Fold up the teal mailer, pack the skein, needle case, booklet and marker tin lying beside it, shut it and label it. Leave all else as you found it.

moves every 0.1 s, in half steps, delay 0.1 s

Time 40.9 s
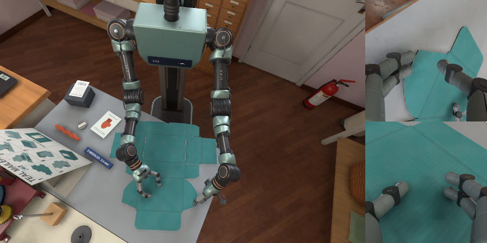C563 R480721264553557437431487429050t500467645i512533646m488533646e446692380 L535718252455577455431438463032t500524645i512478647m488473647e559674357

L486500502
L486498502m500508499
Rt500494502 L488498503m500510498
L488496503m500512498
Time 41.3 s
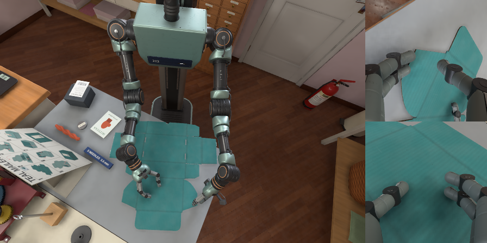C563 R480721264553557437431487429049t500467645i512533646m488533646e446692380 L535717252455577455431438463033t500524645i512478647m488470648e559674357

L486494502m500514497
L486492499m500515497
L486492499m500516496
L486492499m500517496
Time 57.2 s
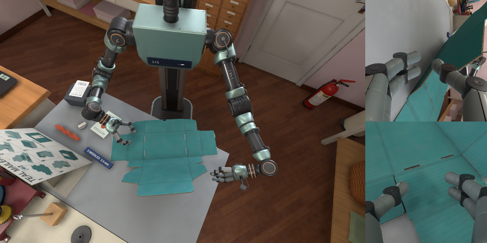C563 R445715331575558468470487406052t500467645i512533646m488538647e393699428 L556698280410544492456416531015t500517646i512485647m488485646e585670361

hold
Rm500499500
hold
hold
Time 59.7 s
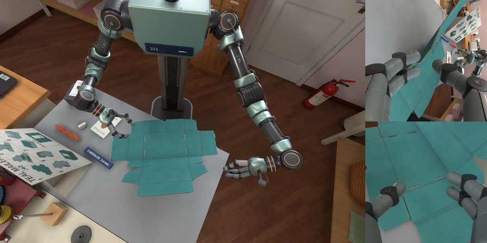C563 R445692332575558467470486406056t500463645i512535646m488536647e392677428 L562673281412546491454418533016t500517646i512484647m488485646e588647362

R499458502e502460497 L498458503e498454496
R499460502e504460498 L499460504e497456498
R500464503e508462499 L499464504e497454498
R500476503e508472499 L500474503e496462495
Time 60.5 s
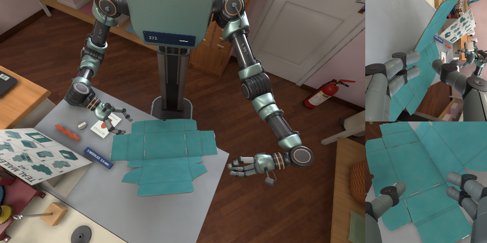C563 R445681332575558467470486406056t500463645i512535646m488536647e393664428 L562662281412546491454418533016t500517646i512484647m488485646e587634362

hold
B500498502
B499491513
B499479530
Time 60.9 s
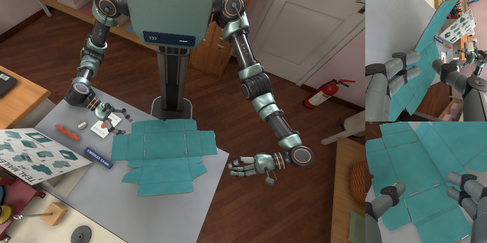C563 R445680332575558468470486406056t500463645i512535646m488536647e392664428 L562661281412546490454418533016t500517646i512484647m488485646e587634362

B499468544
B500466547
B499472539
B499484523
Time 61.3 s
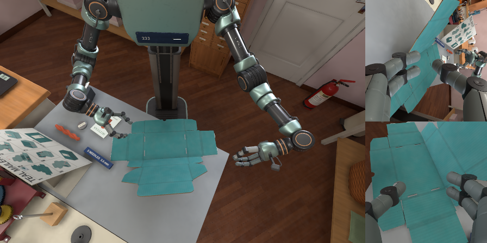C563 R446680327579558477482486403056t500463645i512535646m488536647e384664418 L568661292414546480450418527016t500517646i512484647m488485646e585634374

hold
hold
hold
hold
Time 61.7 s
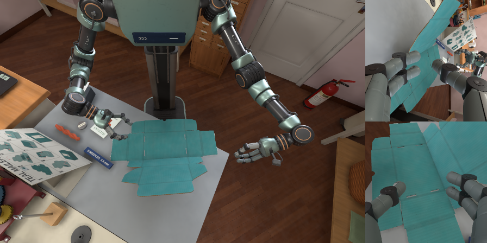C563 R448680326579558479484486402056t500463645i512535646m488536647e381665414 L571662294414546477449418525016t500517646i512484647m488484646e584634378

hold
hold
hold
hold
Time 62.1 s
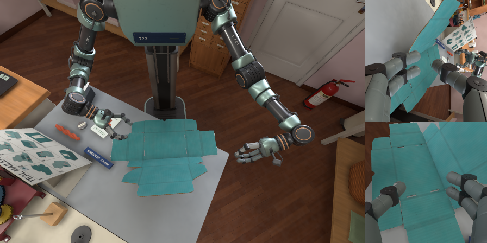C563 R447680326579558479484486402056t500463645i512535646m488536647e381664414 L570661294414546478449418526016t500517646i512484647m488485646e584634378

hold
hold
R517516501500496500500m500499500 L488512526491504496500t500501500i500499500m500499500
R538532499500490500500 L477526550482508491500
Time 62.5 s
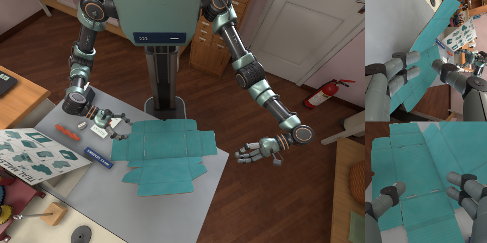C563 R448681326579558479485486402056t500463645i512535646m488536647e381664414 L570661294414546477449418526016t500517646i512484647m488484646e584634378

R551538499500488500500t500501500i500499500 L474538563478510489500t500501500m500498500
R562546497499486502500t500503500i500498500m500498500 L472542574472512487500t500501500i500499500
R571558496499484502500t500501500i500499500m500499500 L465550586466514485500t500501500i500499500
R578564494499482502500 L457556596463516482500t500501500i500498500m500499500
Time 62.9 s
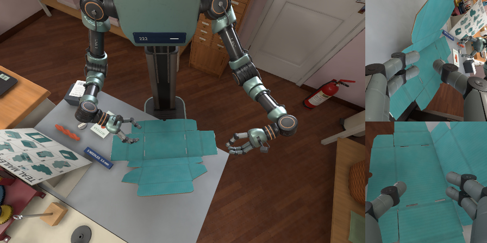C563 R459690325581558487494486401053t500464645i512535646m488535647e398672411 L564670307417550475444430544018t500518646i512483647m488483646e586649394

R579566495499482502500t500501500m500499500 L455558599463516482500t500501500m500499500
R578566496499484502500 L453552592463518482500t500501500m500498500
R579568495500486500500 L447552590460520480500t500501500m500499500
R573568493500492500500 L441544578457520477500
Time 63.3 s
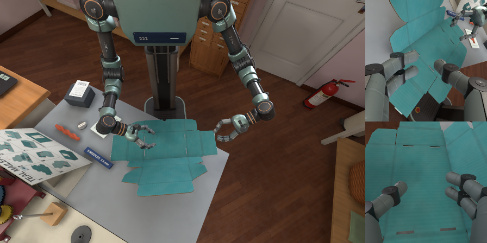C563 R477705324582558497507486401052t500465645i512534646m488534647e419675406 L555683327421554471443453568021t500520646i512481647m488481646e591658420

R570574490 L433540572453520477500t500501500i500499500m500499500
R546564495 L429534567451522475500
R518548499 L428534566449524474500
R499538502 L429534564449522474500
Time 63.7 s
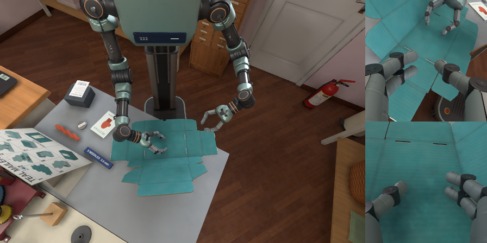C563 R490719323582558499509486401052t500465645i512534646m488534647e431673401 L542691342426556463450490586023t500520646i512481647m488481647e590660441

R496538502 L426536567449522474500
R494536501t500499501 L428536566449522474500
R494536501 L430538560451522473500t500501500i500499500m500499500
L424540550452522474500
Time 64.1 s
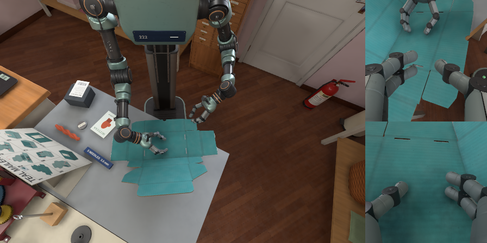C563 R490721323583556500509486401051t500466644i512534646m488534647e431672399 L527699356430554453466532588023t500521646i512480647m488480647e578663459

R494536501 L416542544454522475500t500501500
Rt500498502 L408542538455522476500t500502500i500498500m500498500
L401544535457520477500
Rt500498502 L421546515472514484500
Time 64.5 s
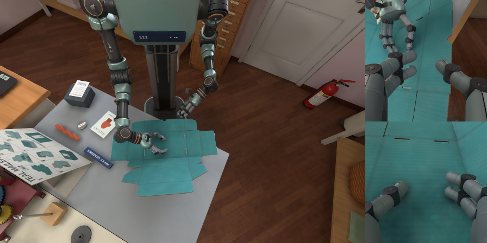C563 R490721323583556500509487401052t500466645i512534646m488534646e431672398 L508707367432549446487565575026t500522646i512479647m488479647e548666474

L454548495488508493500
Rt500497502m500499500 L485534484
hold
Rt500497502
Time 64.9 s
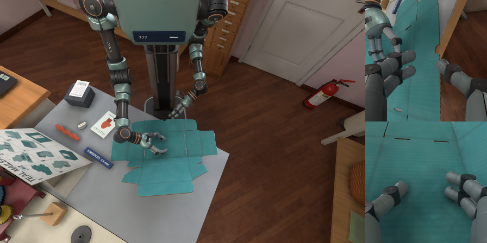C563 R490721323583556501509487401052t500466645i512534646m488534646e431672398 L499715367431547444494573569028t500523646i512478647m488478647e530665474

R496536502495502506500
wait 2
Rt500496501
L502502491
L504504488
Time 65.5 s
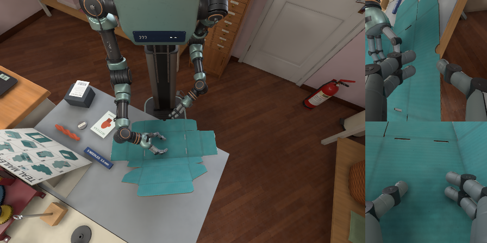C563 R490721322583556501510487401052t500466646i512534646m488534646e431672398 L499715367431547445494572569028t500523646i512478647m488478647e530665474

L504502488
hold
hold
L502504494
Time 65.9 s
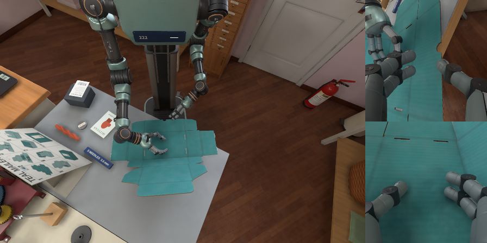C563 R490721322583556501509487401052t500465645i512534646m488534646e431672398 L500716366431547445494572569028t500523646i512478647m488478647e531666473

L500518493
L500534493501498498500
Rt500496502 L500536490
L501530483
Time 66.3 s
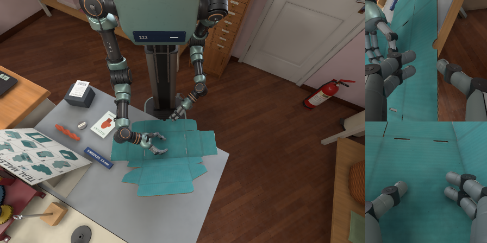C563 R490721322583556501509487401052t500465645i512534646m488534646e431672398 L500720366432547444494572569028t500523646i512478647m488478647e531667472

Rm500501501 L503518470
L505506461
L504492468
L503478480503500500500t500500499i500499500m500499500
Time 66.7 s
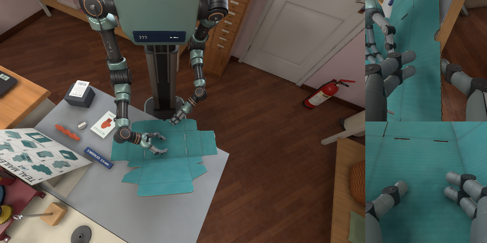C563 R490721322583556501509487401052t500465646i512534646m488533647e431672398 L500723360432547444494572569029t500524646i512478647m488478647e532669467

L501468483512500501500
L500464480520500503500t500501499i500497499m500497500
L501468476525500504500t500500499
L501474473526502505500t500501499i500495500m500495500
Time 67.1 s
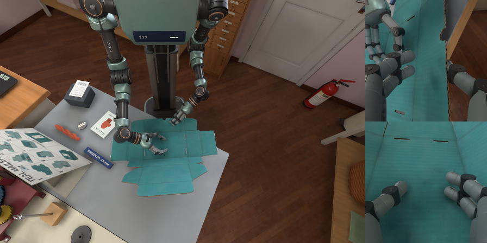C563 R490721322583556500509487401052t500465646i512534646m488534647e431672398 L500717358431552449493565576036t500529646i512476647m488476647e531670465

L499478472525502507500t500500499
L499480469525502507500t500501499i500494500m500494500
Rm500502500 L498482466526500505500m500496500
L497484465529500505500t500501500i500494500m500495500
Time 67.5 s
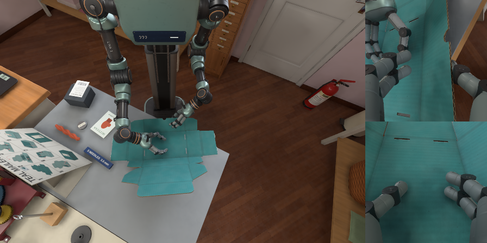C563 R490721322583556500509487401052t500465646i512534646m488534647e431672398 L500712353429558460492550586047t500535645i512471647m488471647e532673456

L495488466529500505500t500499500i500496500
Rt500495501 L497490465528500506500t500501500i500495500m500495500
L497494465528500506500i500496500m500496500
L498496463529502505500t500501500i500494500m500494500
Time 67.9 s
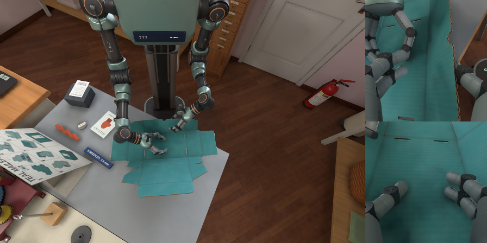C563 R490721322583556501509487401052t500465646i512534646m488534647e431672398 L500710348427562472491531595057t500540645i512466647m488466647e533676444

Rm500502500 L497498465531502506500i500496500
L499502464532500507500t500502500i500495500m500494500
L499506464534500505500i500496500m500496500
L499508464536500505500t500502500i500495500m500495500
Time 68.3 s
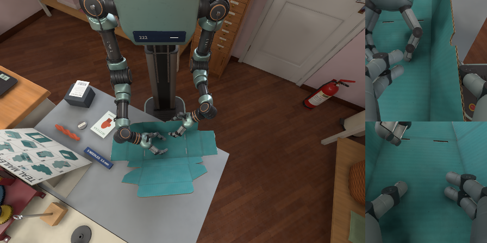C563 R490721322583556501509487401052t500465645i512534646m488534646e431672398 L499709343424564487491510599067t500544645i512460647m488460647e535676430

L499508469536500505500t500501500i500496500m500496500
L498508476535498507500t500502501i500495500m500495500
L498508483535498507500t500502501i500496500m500496500
L498510486536500505500t500503501i500495500m500495500
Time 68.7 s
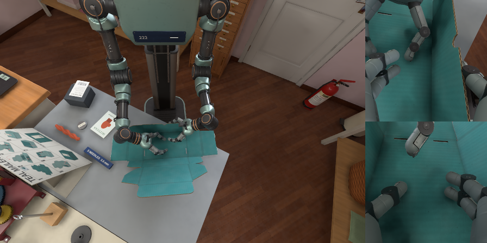C563 R490721322583556501509487401052t500465645i512534646m488533646e431672398 L499711338422562503491484598077t500549645i512455647m488455647e538674416

Rm500503501 L497508488536500505500t500502500i500496500m500496500
L497510488534498505500i500497500
L497522490522498504500
L499534494t500498500
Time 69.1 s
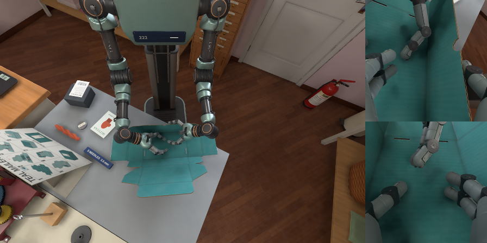C563 R490721322583556501509487401052t500465645i512534646m488533646e431672398 L499712337419557517492461592086t500554645i512451647m488451647e540671406

L501542496t500496500
L501542496501500498500t500495501
Rt500495502 L501534498m500497500
L502530504t500495501m500493501
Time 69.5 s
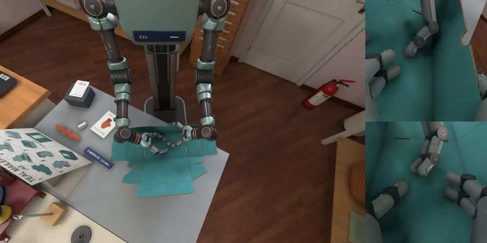C563 R490721322583556500509487401052t500465645i512534646m488534647e431672398 L498716336419556517492461592083t500554645i512451647m488457646e540670403

Lm500491501
Lt500494501m500489501
Lm500488501 B500501499
Lm500487501 B504509491
Lm500485501 B510523477
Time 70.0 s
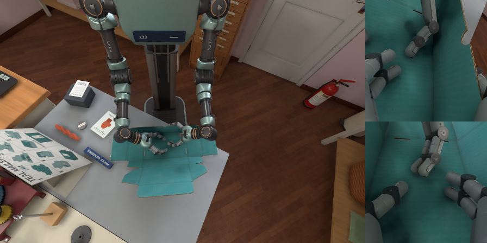C563 R490721323583556500509487401052t500466645i512534646m488534647e431672398 L498716336419557516492462592081t500552645i512451647m488456646e540670403

Rt500494501 Lm500484501 B516535465
Rm500499500 Lt500495500m500480500 B518539461
Rt500502501 Lm500475499 B516534467
Rt500512500i500493500m500493499 Lm500470498 B510522479
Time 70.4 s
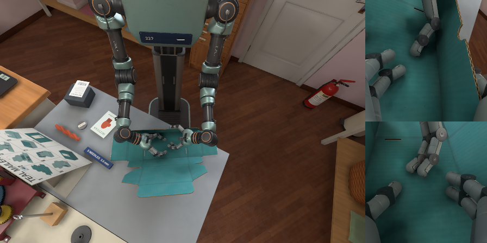C563 R490721319582557495501489401063t500455646i512534646m488535647e439672398 L500717332422557524500460592076t500550646i512451647m488464647e548670394

Rt500525496i500484497m500484497 Lm500466498
Rt500535491i500476494m500476494 Lt500498500m500463497
Rt500529492i500484495m500479495 Lm500461496
Rt500489503i500513503m500502501 Lm500460495
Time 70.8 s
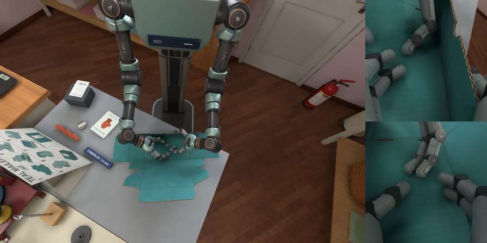C563 R493721314582556489497485401032t500477642i512520644m488531646e445672398 L503717328422556527504461592075t500549645i512451647m488463646e553671389

Rt500478507i500520505m500504502 Lt500499500m500459494
Rt500480505 Lm500457493
R488532506t500483504 Lm500456492
Rt500481504m500503501 Lt500499500m500456492
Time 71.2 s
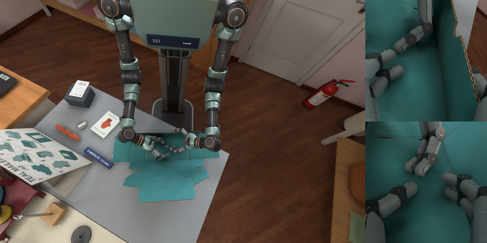C563 R493722315582556487497482402036t500479642i512531647m488533646e444673399 L503717329422557527503461592077t500550645i512451647m488460646e553671390

Rt500479504 Lt500500501m500455491
Rt500477504 Lm500454491
R498504493500500500500t500474504m500504501 L498504493500500500500m500454490
Rt500472503 Lt500499500m500453490
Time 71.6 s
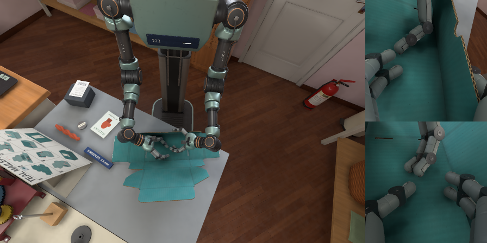C563 R493721315582556487497482402039t500477643i512534647m488533647e444673399 L503717329422557527503461592079t500551646i512451647m488459646e553671390

Rt500474502m500501500 L498510493503500500500t500500499m500459489
Rt500481500m500499499
Rm500498499 L499510502t500499500m500470491
Rt500487500 L498498506507496498500m500472492
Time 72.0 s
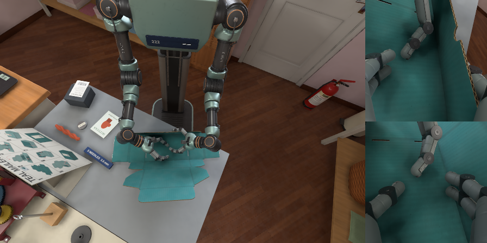C563 R493720313582555487496482402057t500460646i512534647m488535647e444673398 L503715328422557526504463593088t500552645i512451647m488443645e552671391

Rt500489500 L495498514508490499500m500477494
Rt500491500 L491512526508484499500t500495500i500503500m500503502
Rt500493501 L490528530507484500500t500486500i500510500m500524506
Rt500495501 L493542525t500476498i500518499m500538506
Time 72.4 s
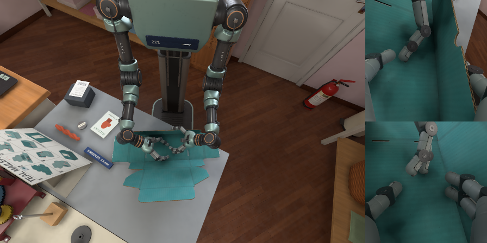C563 R493720313582555487496483402060t500457645i512534647m488534646e444672398 L501714330420557521498462593097t500551645i512451647m488424641e552673397

Rt500496501 L497548520t500468494i500524497m500546504
Rt500496501 L499544517t500475496i500516498m500536503
Rt500497501 Lt500486497m500521501
Rt500498501 Lt500487498i500511499m500516499
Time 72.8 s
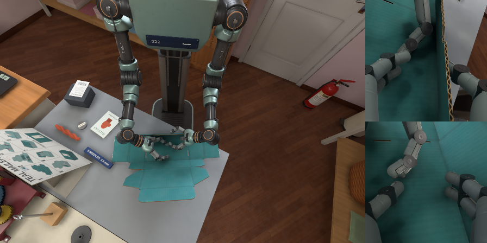C563 R493720313582555488497483402057t500460646i512534647m488534646e444672398 L500717332419556517494464593041t500526643i512473645m488463645e552674400

Rt500499500 Lt500493500i500507500m500508500
Rt500499500 Lt500496501i500504501m500503501
Rt500501500 Lt500499500i500499501m500498501
R492506504 Lt500501500i500497501m500495501
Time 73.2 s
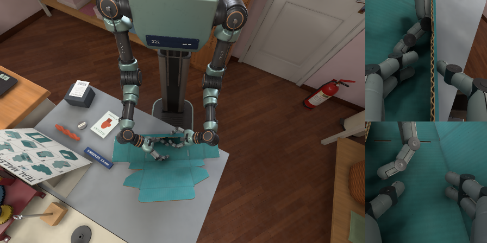C563 R493721314582555488497483401056t500461646i512534647m488534646e444672398 L501718332419556519494461592026t500522644i512481645m488477645e552674399

R462484507499500504500t500501500 Lt500502501i500496501
R427462507500498507500t500501500i500501500 Lm500493502
R401460505498496509500t500502500 Lt500500501i500497501
R385476506500496510500m500501500 Lt500499500m500492502
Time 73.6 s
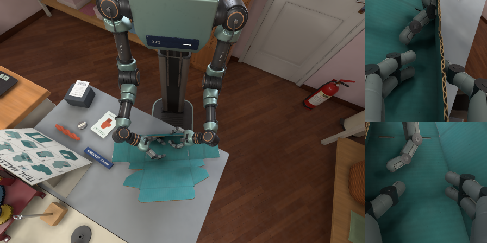C563 R486717314581558488498484401055t500462646i512534647m488534646e440673400 L501718332419555520495460591033t500527645i512478646m488477644e552674399

R380486499502496511500i500501500 Li500498500
R381490488502496511500t500499500 Lm500493502
R395492463503496510500i500501500 Lt500496499
R400494439502496511500i500501500m500501500 Li500499500
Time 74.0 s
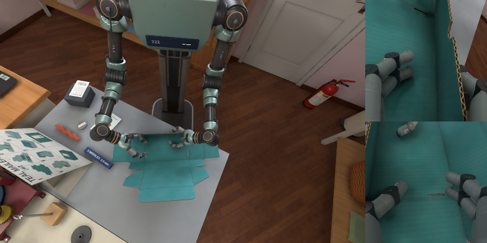C563 R461713314577564491502484401053t500464646i512535647m488535646e423671398 L501718332419556520495460592038t500531646i512476646m488476645e552674399

R406494426502496511500
R414498427502498511500i500501500 Lm500492502
R443502436501498508500
R471510443
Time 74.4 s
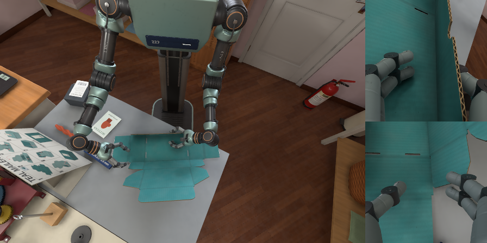C563 R441713300572569494505486401055t500464646i512535647m488535646e415660381 L501718332419556519495460592039t500532646i512475646m488477645e552674399

R504516458502500504500
R537522475
R560526493
R573526503
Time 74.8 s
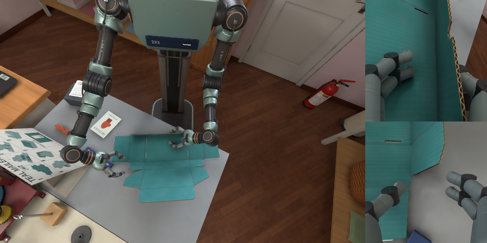C563 R440716291570571495506487401055t500464646i512536647m488535646e418650367 L501718332419556519495460592039t500531646i512475646m488476645e552674399

R558518509
R528508513
R501500526496496499500
R489498544490490500500
